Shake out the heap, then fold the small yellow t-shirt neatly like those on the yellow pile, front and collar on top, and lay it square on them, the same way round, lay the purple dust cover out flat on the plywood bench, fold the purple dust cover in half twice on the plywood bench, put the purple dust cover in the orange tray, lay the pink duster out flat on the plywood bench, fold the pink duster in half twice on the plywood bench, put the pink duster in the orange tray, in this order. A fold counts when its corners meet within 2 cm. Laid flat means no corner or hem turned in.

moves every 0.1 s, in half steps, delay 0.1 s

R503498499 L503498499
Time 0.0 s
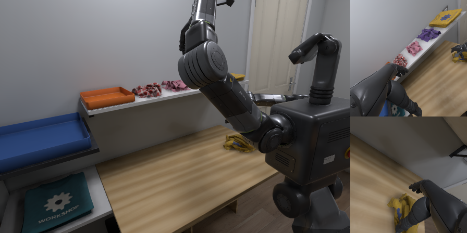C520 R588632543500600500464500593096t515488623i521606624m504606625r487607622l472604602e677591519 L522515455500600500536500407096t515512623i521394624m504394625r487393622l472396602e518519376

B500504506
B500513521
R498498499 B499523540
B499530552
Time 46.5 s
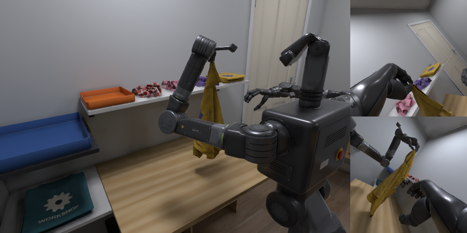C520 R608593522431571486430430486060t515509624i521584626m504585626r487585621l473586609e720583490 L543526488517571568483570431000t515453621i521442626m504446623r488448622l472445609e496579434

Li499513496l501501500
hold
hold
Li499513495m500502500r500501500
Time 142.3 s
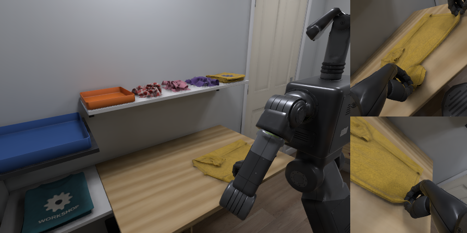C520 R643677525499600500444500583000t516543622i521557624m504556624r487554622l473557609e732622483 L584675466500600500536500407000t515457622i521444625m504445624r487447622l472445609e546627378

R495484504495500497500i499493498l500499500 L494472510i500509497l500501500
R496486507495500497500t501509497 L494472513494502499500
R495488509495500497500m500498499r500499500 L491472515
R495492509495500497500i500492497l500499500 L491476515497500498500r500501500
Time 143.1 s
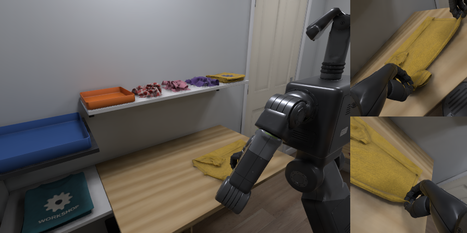C520 R642672527503600495444505583000t516543622i521557625m504555624r487553622l472555609e730622488 L582666469502600495536494407000t515457622i522444625m504446624r487449622l472446609e544628385

hold
hold
R497494505 L493486507498500499500
R495488509497498501500 L490470517
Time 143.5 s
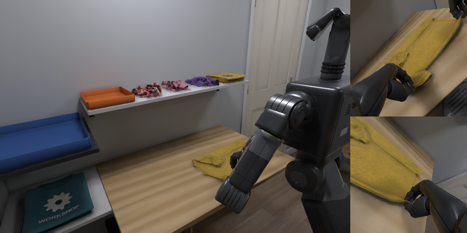C520 R642673527504600495445506583000t516543622i521557625m505555624r487553622l472555609e730622488 L582666469502600495536494407000t515457622i522444625m504446624r487449622l472446609e544628385

R492484514496498500500 L482456529497500498500e486500543
R491482515495500497500 L477452538494500499500e483498555
R487482518495500497500 L473454544494500499500e485498559
R485484521495500497500 L472460546495500497500e488498558
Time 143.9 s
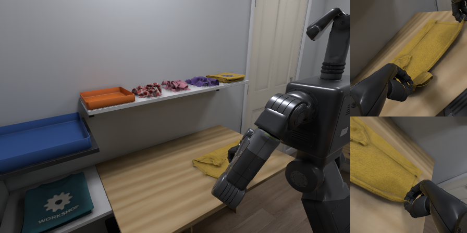C520 R640670529505600493444508582000t516543622i521557625m505555624r487553622l472555609e728622491 L579658474503600492536492407000t515457622i522444625m504446624r487449622l472446609e542628392

R485486524495500497500 L468470548493498496500e489498557
R484484526493500496500 L465474554492496498500e491496560
R484486526493500496500 L464480555492496498500
R482490526493500496500 L465484558493496496500
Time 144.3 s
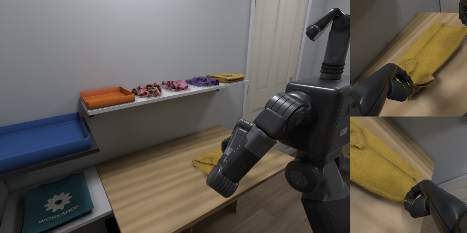C520 R638667534507599489444513582000t516543622i521557625m505555624r487553622l473555609e723623496 L573652484505599488537487408000t515457622i522444625m504446624r487449622l472446609e540627404

R482496526494500494500 L463492557495496497500
R482500526496500495500 L463500557494496499500
R483504527495500497500 L464510555494496499500
R483508527495500497500 L466516556495496497500
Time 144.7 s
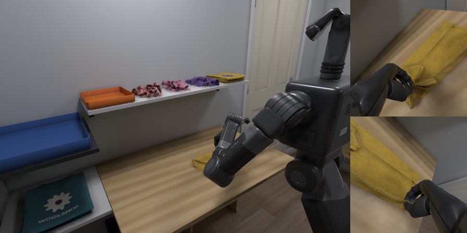C520 R634666539510598485445518581000t516543622i521557625m505555624r487553622l473555609e717623501 L565650496507598483539481410000t515457622i522444625m504446624r487449622l472446609e539625415

R484510526495500497500 L467522555497496498500
R484512523495500497500 L465524554497498498500
R485514521495500497500 L469530547495498497500
R486516519495500497500 L471534543495496497500
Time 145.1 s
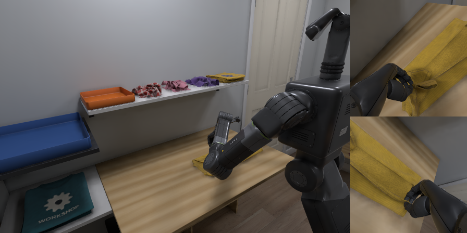C520 R631668545512597481445523580000t516543622i521557625m505555624r487553622l473555609e711624504 L559654507510597479540477412000t515457622i522444625m504446624r487449622l472446609e540624424

R485516517497500498500 L474542538497498498500
R488518516498500496500 L475548537496498500500
R488520516496500495500 L477552533496498500500
R491520515495500497500 L480552530497498498500
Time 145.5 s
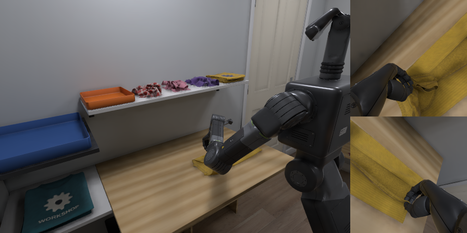C520 R628672549515596477446527580000t516543622i521557625m505555624r487553622l473555609e705625506 L553663516512596475541472413000t515457622i522444625m504446624r487449622l472446609e542623430

R493516512497500498500 L485544521497498498500
R495510504 L492530514498500499500
R497504501 L497514505
hold
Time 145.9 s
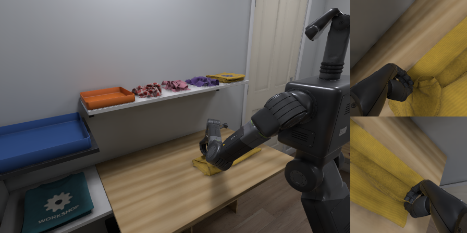C520 R626676551517595475446531579000t516543622i521557625m505555624r487553622l473555609e702625508 L550672521514595472542469415000t515457622i522444625m504446624r487449622l472446609e545622435

hold
hold
hold
R501498498 L500498496
R502496497
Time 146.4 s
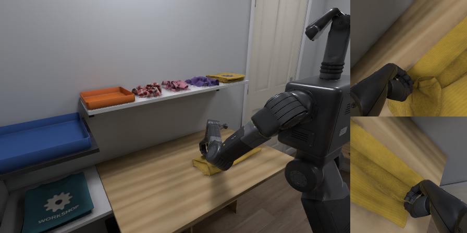C520 R626676551517595475446530579000t516543622i521557625m505555624r487553622l473555609e701625508 L550673521513595472542469414000t515457622i522444625m504446624r487449622l472446609e545623435

hold
L501498498
L501498498
hold
R499498497
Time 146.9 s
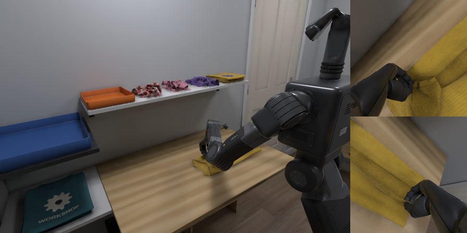C520 R627676551517595475446530579000t516543622i521557625m505555624r487553622l473555609e702625508 L550673521513595472542469415000t515457622i522444625m504446624r487449622l472446609e545623435

R500498496 L502498497
R501500494 L501498494
R504500493 L504500490
R505500491 L505502489
R506500490 L505502489
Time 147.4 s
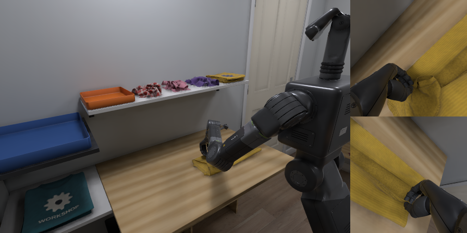C520 R627676550517595475446530579000t516543622i521557625m505555624r487553622l473555609e702625507 L550673520513595472542469414000t515457622i522444625m504446624r487449622l472446609e545623434

R504500490 L502502489
R502498492 L502500492
R501498494 L502500492
hold
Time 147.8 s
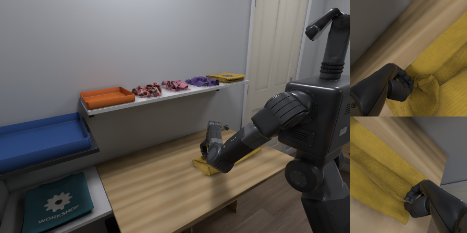C520 R628677549517595475446530579000t516543622i521557625m505555624r487553622l473555609e703625506 L551674518513595472542469414000t515457622i522444625m504446624r487449622l472446609e545624432

hold
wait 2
Rt500504498i500496499m500501500r500503500l499503500 Lt501495498i499504498m500498500r500496500l499497500
Rt499493501i500504500m499508501r500509500l499510501 Lt500507501i499495500m500492501r500489500l498490501
Rt499484502i500510500m499512501r500510500l500514500 Lt500516502i500488500m500487501r500485500l500486500
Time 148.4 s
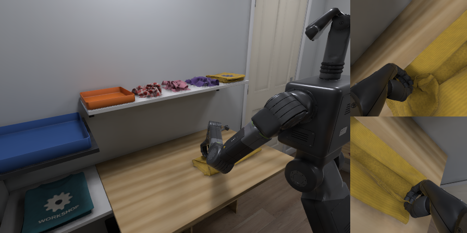C520 R628677549517595475446530579000t516543622i521557625m505555624r487553622l472555609e703625506 L551674518513595472542469415000t515457622i521444625m504446624r487448622l472446609e545624432

Rt499483503i500511501m500511501r500513500 Lt500518503i500488501m500488502
Rt500488502l501508499 Lm500493501r500492500l501493499
Lt500505500l501495500
Rm500501500l500502500 Lt500501500
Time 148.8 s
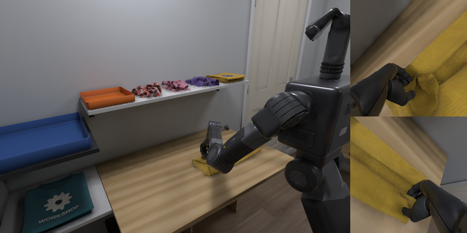C520 R628677549517595475446530579026t515527625i521568626m504568625r487567622l472569609e703625506 L551674518513595472542469415026t515474625i521432625m504432626r487433622l472432609e545624432

hold
hold
L500498500
R496496507 L496496507
R491494515 L491494515
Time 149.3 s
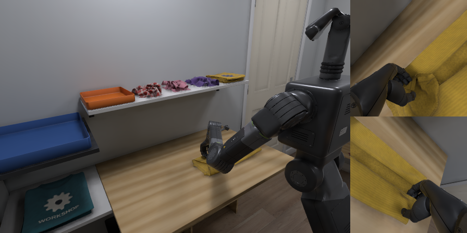C520 R628677549517595475446530579029t515525625i521568626m504569625r487569622l472571609e703625506 L551674518513595472542469415028t515475625i521432626m504432626r487431622l473429610e545624432

R485488524502498501500 L484488523503502502500
R483480525507494504500 L480480525508504502500
R483466520511490509500 L481464519513508506500
R485454509514488511500t500499500i500501500m500501500r500501500l500501500 L482454510519512507500t500501500i500499500m500499500r500499500l500499500e473488483
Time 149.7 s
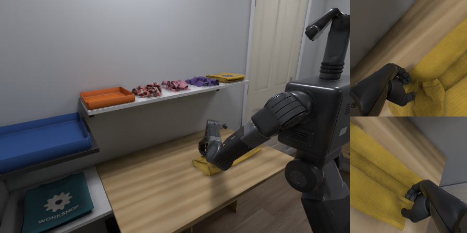C520 R625675553516596477445529578029t515525625i521568626m504569625r487569622l472571609e701625509 L548672523512596474541471413028t515475625i521432626m504432626r487431622l473429610e544622435

R488450500514484511500 L480452502519518507500e468488476
R489454491513480510500 L478456498516520505500
R488458486508478510500 L476460497512522503500
R486460484506476509500 L473462495511522502500
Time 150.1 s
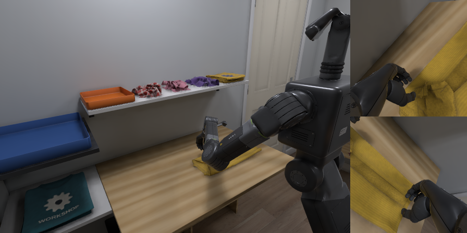C520 R622666555511599487435517574030t515524625i521569626m504569625r487570622l472572609e704623510 L544664525505599485532484407030t515475625i521431626m504431626r487431622l473428610e539620431

R484462481505474508500 L469466493509522501500
R483462473505474508500 L467468489509524501500
R480464467505476508500 L464468485509524501500
R479466461506474509500 L460470481511524502500
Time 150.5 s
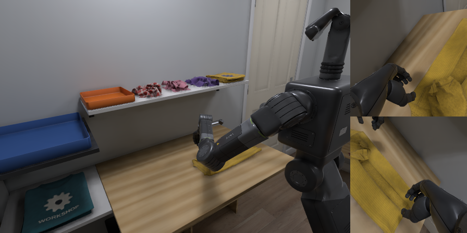C520 R619658551507599493422510562030t515524625i521569626m504569625r487570622l472572609e706621511 L538657524502600491516490402030t515476625i521431626m504431626r487431622l473428610e533617427

R478468456506474509500 L457472478511524502500
R478470451505476508500 L455476477509522501500
R482476456504480505500 L463482480507518500500
R488484467502486504500 L473488483504514500500
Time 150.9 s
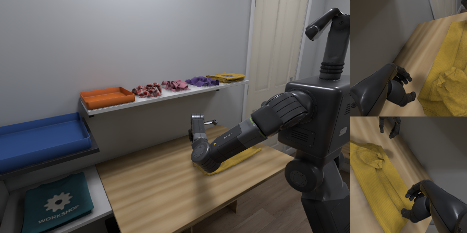C520 R614652543502600498412503547030t515524625i521569626m504569625r487570622l472572609e708620511 L529651520500600498499498400030t515476625i521431626m504431626r487431622l473428610e527613420

R495490481501492503500 L487494490
hold
hold
hold
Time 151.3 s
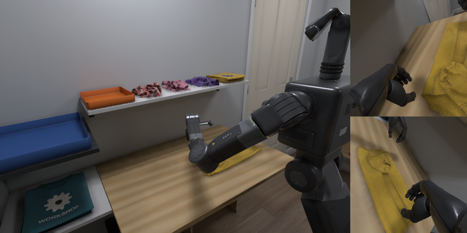C520 R612650538501600500409501541030t515524625i521569626m504569625r487570622l472572609e708620511 L525650518500600500493500400030t515476625i521431626m504431626r487431622l473428610e525611418

L501498498
hold
B507496500
B521489500
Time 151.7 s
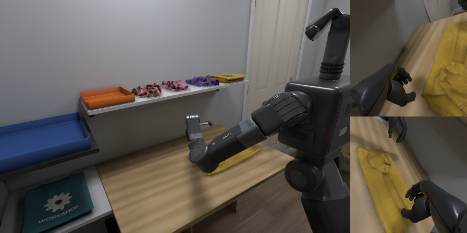C520 R612650539501600499409501541030t515524625i521569626m504569625r487570622l472572609e708620511 L525650518500600499493499400030t515476625i521431626m504431626r487431622l473428610e525611418

L502498504500500500500 B535482500
B542479500
B541479501
B533483501
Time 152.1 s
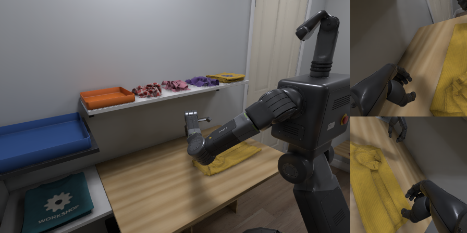C520 R611650555501600499409501541030t515524625i521569626m504569625r487570622l472572609e707620525 L524650535500600500493500400030t515476625i521431626m504431626r487431622l473428610e524612432

B519490500
L502492482
hold
hold
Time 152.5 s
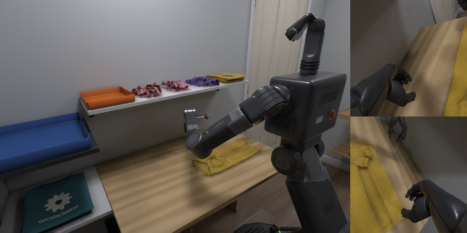C520 R611650563500600499409501541030t515524625i521569626m504569625r487570622l472572609e707620535 L524650543500600499493499400030t515476625i521431626m504431626r487431622l473428610e523611441

hold
R498504511500500500500
L500502507500500500500
hold
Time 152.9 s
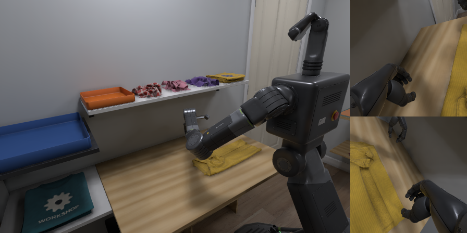C520 R610650562500600500409501541030t515524625i521569626m504569625r487570622l472572609e706620535 L523650542500600500493500400030t515476625i521431626m504431626r487431622l473428610e523611441

hold
Rt500502500i500498500m500499500r500499500l500499500 L505496496t500499500i500501500m500501500r500501500
R509498494500496500500m500498500r500498500l500498500 L520498505500504500500t500496499i500503499m500502499r500502500l500502500
R516500489500490500500 L543500514501510503500t500498500i500502500m500502500
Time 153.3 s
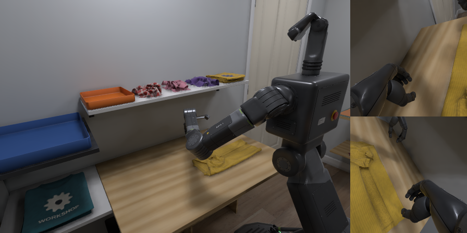C520 R611650562500600500409500540029t515525625i521568626m504569625r487569622l472571609e706620535 L524650542500600500493500400029t515475625i521431626m504431626r487431622l473428610e523612441

R527500483500484500500 L568500523501516503500m500501500
R531500479500480500500 L587500527501518503500
R535502477500478500500 L593502531502520504500
R533504476499478502500 L593502531501520505500
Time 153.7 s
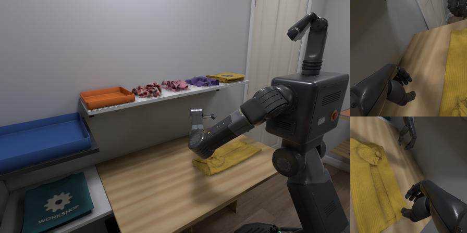C520 R616651559501600500404501529027t515526625i521567626m504568625r487568622l472570609e712618534 L538650547498600501482500402026t515474624i521433626m504433625r487432622l473430610e526614446

R532504478500478500500 L590504529501520505500
R530506478500478500500 L590506529502522504500
R527508479500476500500 L591510527501522503500
R526508481499478502500 L590508529501520503500
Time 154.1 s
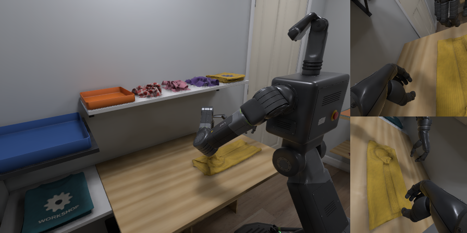C520 R622652554500600500401500514027t515526625i521567626m504568625r487568622l472570609e720614534 L556652554495600502468500405026t515474625i521433626m504433625r487432622l473430610e533616454

R527508483500478500500 L590508529502520504500
R527510483500478500500 L587508530502522504500
R522510483500476500500 L588510528502522504500
R522512483500476500500 L590512529502522501500
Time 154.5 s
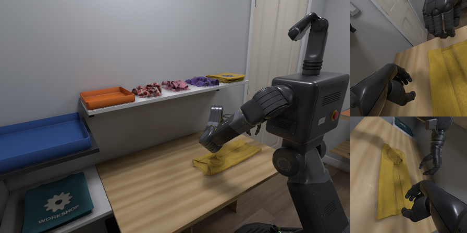C520 R628654551500600500400500498027t515526625i521567626m504568625r487568622l472570609e725610533 L575654560493600504454500411026t515474625i521433626m504433625r487432622l473430610e540617464

R521514485500476500500 L592514530500524500500
R524518484500474500500 L598516532501526498500
R521522485500474500500 L598520532501526498500
R520524486500474500500 L594524530503524499500
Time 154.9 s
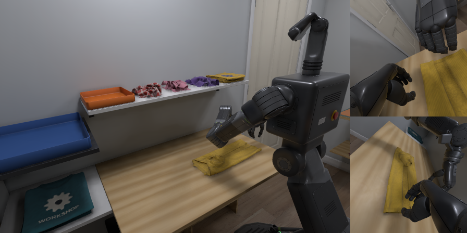C520 R632658548500600500402500480026t515526625i521567626m504568625r487568622l472570609e728607533 L595658567493600505439500421026t515474625i521433626m504433625r487432622l473430610e551617474

R514528488500474500500 L588528528502524501500e555484548
R513534489500474500500 L579532527500524500500e547470550
R507542493500474500500 L561540523501524498500e536464548
R503548495500476500500 L544548520501522498500e539468540
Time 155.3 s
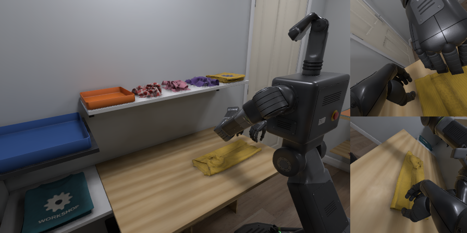C520 R636665547499600500408500462026t515526625i521567626m504568625r487568622l472570609e729607533 L612665573494600506426499433026t515474625i521433626m504433625r487432622l473430610e562614484

R500548496500482500500 L525550513501516498500e536478529
R499542497500490500500 L515542507503510499500e529486522
R499526497 L504526500502506501500
R499508497
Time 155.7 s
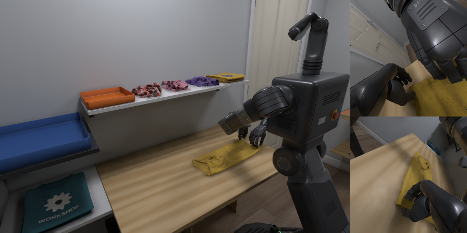C520 R636674546499600500412499452026t515526625i521567626m504568625r487568622l472570609e725611532 L618674576495600507419500441026t515474625i521433626m504433625r487432622l473430610e569608491

hold
hold
hold
R499502497 L498502499
R499510497 L498510499
